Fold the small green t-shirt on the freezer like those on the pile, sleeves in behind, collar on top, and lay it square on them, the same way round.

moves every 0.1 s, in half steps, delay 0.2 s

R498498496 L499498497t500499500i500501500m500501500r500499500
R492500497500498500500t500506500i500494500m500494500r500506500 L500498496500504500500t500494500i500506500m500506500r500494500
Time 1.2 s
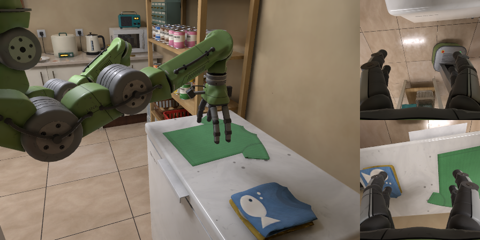C524 R527586432500600500471500596126t518426647i518574647m482574647r482426647e469539383 L439602515500600500529500404126t518574647i518426647m482426647r482574647e400567454

R483502496500496500500t500512500i500489500m500489500r500511500 L504500493500512500500t500488500i500512500m500512500r500488500
R476504496500496500500t500511500i500489500m500489500r500511500 L509500489500518500500t500489500i500512500m500512500r500488500
R472506496500494500500t500509499i500489499m500489499r500511499 L512500489500520500500t500491500i500511500m500511500r500489500
R469508499500494500500t500506500i500489500m500489500r500511500 L512500489501522498500t500494500i500511500m500511500r500489500
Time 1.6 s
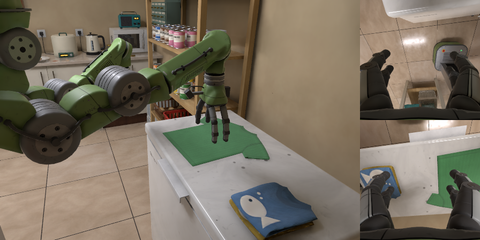C524 R526587432500600500470500595120t518432647i518568647m482568647r482432647e468539383 L440602515500600500525500403120t518568647i518432647m482432647r482568647e400567454

R468508498500492500500t500505500i500489500m500489500r500511500 L514500490501524498500t500495500i500511500m500511500r500489500
R465508499500492500500t500506500i500488500m500488500r500512500 L515500488500526500500t500495500i500511500m500511500r500489500
R462510499500492500500t500507500i500489500m500489500r500511500 L516502486500528500500t500493500i500511500m500511500r500489500
R462510499500492500500t500508500i500489500m500489500r500511500 L518502488500530500500t500492500i500511500m500511500r500489500
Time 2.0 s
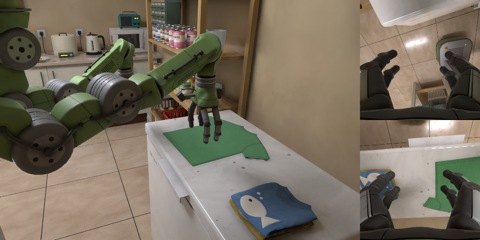C524 R519589432500600500465500594094t518443647i518553647m482553647r482447647e464543382 L444603513500600500506500400093t518557647i518448647m482448647r482552647e401567454

R461510498500490500500t500508500i500488500m500488500r500512500 L518502488500530500500t500492500i500511500m500511500r500489500
R456510498499490502500t500508500i500488500m500488500r500512500 L519500486500532500500t500491500i500512500m500512500r500488500
R456512498499490502500t500509500i500488500m500488500r500512500 L520500484501534498500t500491500i500512500m500512500r500488500
R455512500500490500500t500509500i500489500m500489500r500511500 L521500485501536498500t500491500i500512500m500512500r500488500
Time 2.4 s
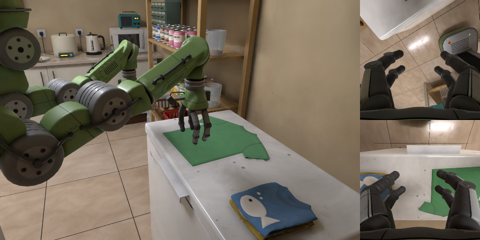C524 R511591433501600500458500591071t518453647i518539647m482539647r482461647e458547380 L448604510500600500483500401071t518548647i518460647m482460647r482540647e402567453

R453512499500490500500t500511500i500495500m500495500r500505500 L520502484500536500500t500490500i500505500m500505500r500494500
R451512499502488501500t500512500i500495500m500495500r500505500 L522502484500536500500t500488500i500505500m500505500r500495500
R451514499501488503500t500512500 L522502484500538500500t500488500
R451514499499488502500t500506499i500487497m500487497r500513497e488504497 L522502484500538500500t500494498i500513497m500513497r500487497e512510500
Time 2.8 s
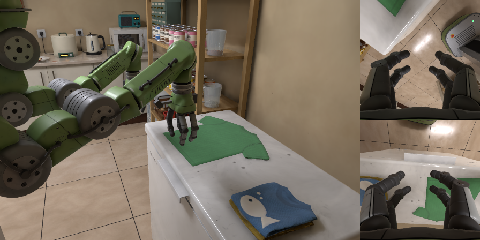C524 R501594433501600500451500587048t518464647i518529647m482529647r482471647e451551378 L453604507500600500458500409048t518536647i518472647m482472647r482528647e404566452

R451512499500488500500t500502500i500499500m500499500r500501500 L522502484501538498500t500498500i500501500m500501500r500499500
R450512501500490500500t500501500 L522504484501538498500t500499500
R448512500500490500500 L524502482500540500500i500495501m500495501
R451514499500488500500 L522502484500540500500
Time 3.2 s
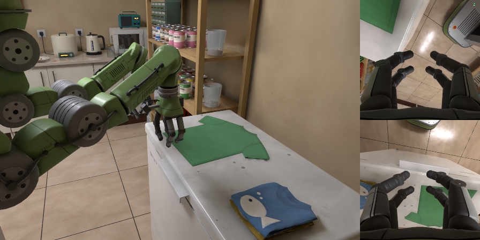C524 R490597433500600500444500583034t518473646i518522646m482522646r482478646e445555375 L458605504500600500433500425034t518528646i518478646m482478646r482522646e406567452

R451514499500488500500 L522502484500538500500
R452512500500488500500 L522502484500536500500
R452514500499488502500 L522502484498536499500
R453514499499490502500 L521502485499536497500
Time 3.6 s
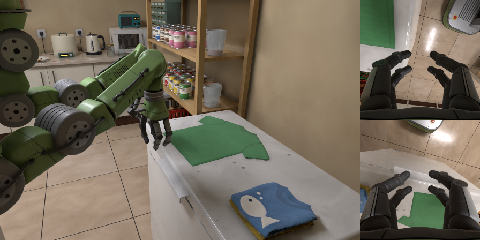C524 R480600434501600500437500578036t518474647i518526647m482526647r482474647e438558373 L463606501499600500415500448036t518526647i518474647m482474647r482525647e408567452

R455512500500490500500 L520502484501536498500
R455510500500490500500 L520502484500534500500
R458510499500490500500 L519500486500532500500
R461512498502490501500 L519502486500532500500
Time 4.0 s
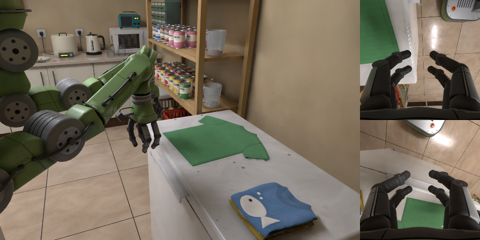C524 R470603434501600500431500572036t518474647i518526647m482526647r482474647e433561370 L468607498500600500404500473036t518526647i518474647m482474647r482525647e410566451

R461512498501492503500 L518502488501530498500
R463508498499492502500 L515500488501528498500
R465508499500492500500 L515500488500526500500
R468508498500492500500 L515500488500524500500
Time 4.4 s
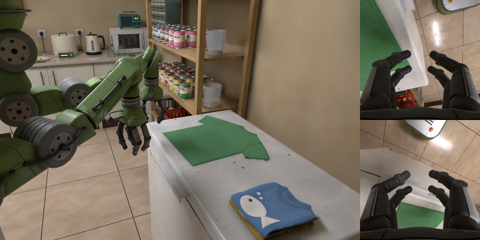C524 R461606435500600500426500567036t518474647i518526647m482526647r482474647e429564368 L472608496500600500400500496036t518526647i518474647m482474647r482525647e413565451

R469508499500494500500 L512500489500522500500
R474506500500494500500 L511502490500520500500
R477506499500494500500 L510500492501518498500e506492499
R482504498 L507498493501514498500
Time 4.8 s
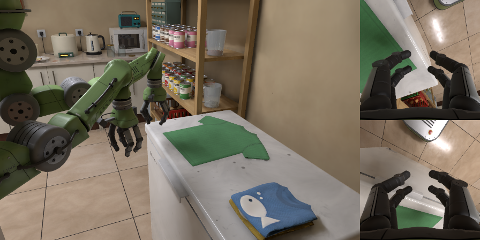C524 R456607435500600500423500564036t518474647i518526647m482526647r482474647e426566366 L475608494500600500401500512036t518526647i518474647m482474647r482525647e414565451

hold
hold
hold
hold
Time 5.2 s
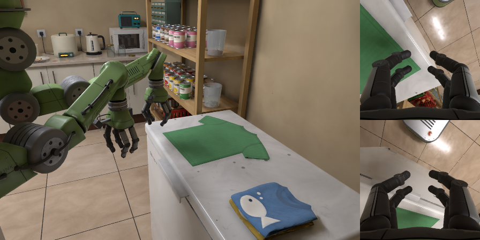C524 R452609435500600500421500562036t518474647i518526647m482526647r482474647e424566366 L477608493500600500402500522036t518526647i518474647m482474647r482525647e415563451

hold
R498498496 L498498496
L496496495
R498498496
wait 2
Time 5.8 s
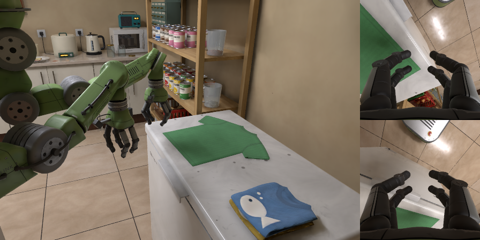C524 R452608435500600500421500562036t518474647i518526647m482526647r482474647e424566366 L477608493500600500402500522036t518526647i518474647m482474647r482525647e415563450

hold
B501504498
B502510494
B504518490
B506524487
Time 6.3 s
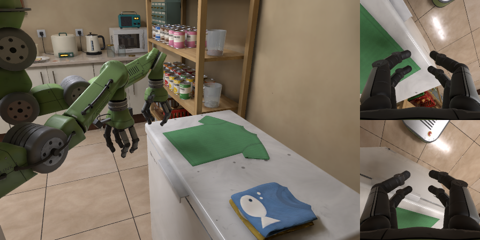C524 R452608435500600500421500562036t518474647i518526647m482526647r482474647e424566366 L477608493500600500402500522036t518526647i518474647m482474647r482525647e415563451

B508531484
B509536481
B510542478
B512546475
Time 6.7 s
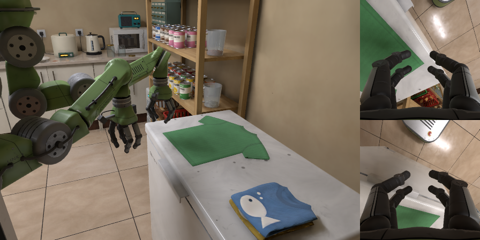C524 R454608442500600500424500565036t518474647i518526647m482526647r482474647e423566374 L481608499500600500403500526036t518526647i518474647m482474647r482525647e417563460

B513551472
B514554470
B514557469
B515559468
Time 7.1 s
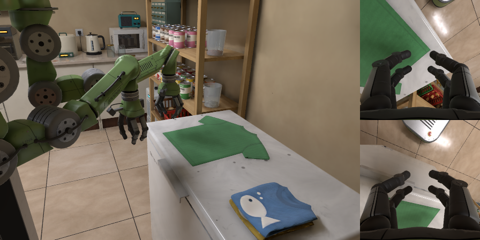C524 R458608457500600500429500570036t518474647i518526647m482526647r482474647e422566391 L489608512500600500405500533036t518526647i518474647m482474647r482525647e423563477

B516561467
B516561467
B516561467
B515560467
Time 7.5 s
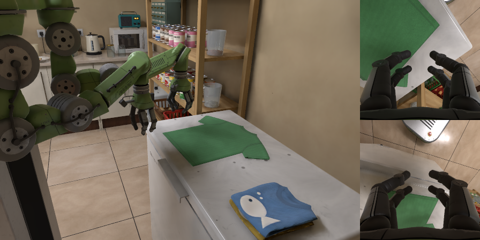C524 R466608478500600500437500578036t518474647i518526647m482526647r482474647e423566414 L503608529500600500410500543036t518526647i518474647m482474647r482525647e432563499

B515559468
B514556470
B514553471
B512549473
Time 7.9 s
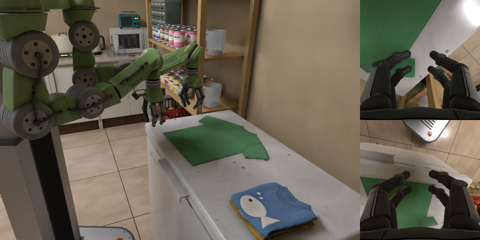C524 R475608496500600500445500583036t518474647i518526647m482526647r482474647e426566436 L517608543500600500414500551036t518526647i518474647m482474647r482525647e443563520

B511544476
B510539479
B509533482
B507528485
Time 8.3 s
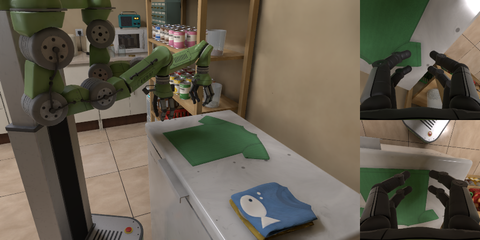C524 R484609509500600500451500587036t518474647i518526647m482526647r482474647e430566454 L529608553500600500419500558036t518526647i518474647m482474647r482525647e454563536

B505522488
B503515492
B501507496
hold
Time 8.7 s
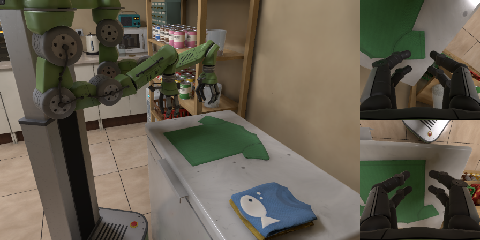C524 R489609516500600500455500589036t518474647i518526647m482526647r482474647e433566464 L536608558500600500421500562036t518526647i518474647m482474647r482525647e461563545

hold
hold
hold
hold
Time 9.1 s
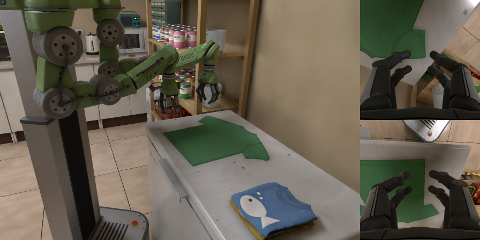C524 R489608516500600500456500590036t518474647i518526647m482526647r482474647e434566466 L536608558500600500421500562036t518526647i518474647m482474647r482525647e462563546

hold
hold
hold
hold
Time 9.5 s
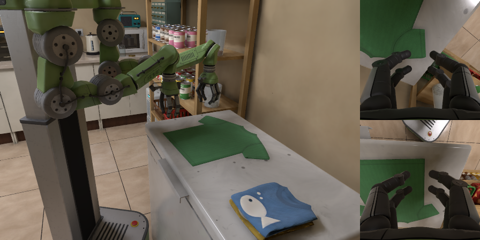C524 R489609517500600500456500590036t518474647i518526647m482526647r482474647e434566466 L537608559500600500421500562036t518526647i518474647m482474647r482525647e462563547

R498508496 L497508498
R498520499 L498520499500498500500
R498530499 L498530499
R499532497 L498532499500496500500
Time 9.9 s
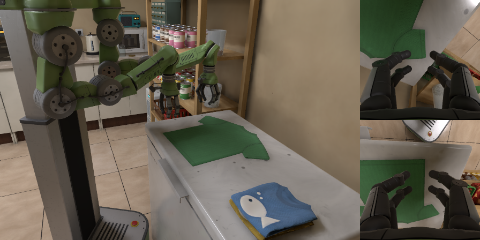C524 R489610516500600500456500590036t518474647i518526647m482526647r482474647e434567466 L536610558500600500421500562036t518526647i518474647m482474647r482525647e462564547

R498538496 L497536498
R498540496 L496540495501496498500
R498542496 L496542495
R498542496 L497540498500496500500
